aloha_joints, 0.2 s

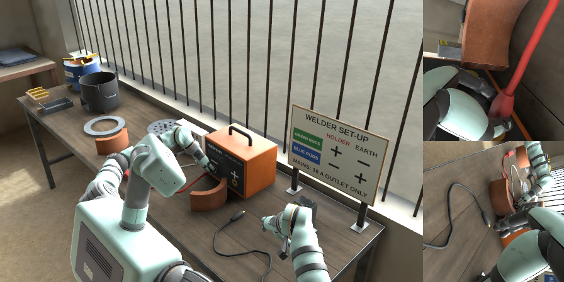R joints 41 96 5 129 -83 74 114, 442 -230 202, 42 0 -91, 0 100 0, 81, tips 13 -10 103, 18 89 104, 3 90 105. L joints 62 68 -27 81 -98 82 70, 642 305 62, 45 -3 -89, 7 100 0, 14, tips 15 -28 103, 19 -54 106, 3 -55 105. Torso joints 104. Base. Camera -210 -712 1010, 56 65 -52, 75 -67 -3
[1.077, 1.183, -0.472, 1.407, -1.712, 1.427, 1.217, 0.18, 0.015, -0.028, 0.103, 0.019, -0.054, 0.106, 0.003, -0.055, 0.105, 0.723, 1.674, 0.092, 2.256, -1.455, 1.293, 1.982, 1.00, 0.013, -0.010, 0.103, 0.018, 0.089, 0.104, 0.003, 0.090, 0.105, 0.104, 0.000, 0.000, 0.000]

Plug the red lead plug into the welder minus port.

[1.087, 1.174, -0.476, 1.385, -1.719, 1.420, 1.214, 0.00, 0.020, -0.068, 0.076, 0.016, -0.021, 0.087, 0.004, -0.037, 0.096, 0.743, 1.674, 0.067, 2.252, -1.456, 1.290, 1.982, 1.00, 0.013, -0.010, 0.103, 0.018, 0.089, 0.104, 0.003, 0.090, 0.105, 0.104, 0.000, 0.000, 0.000]
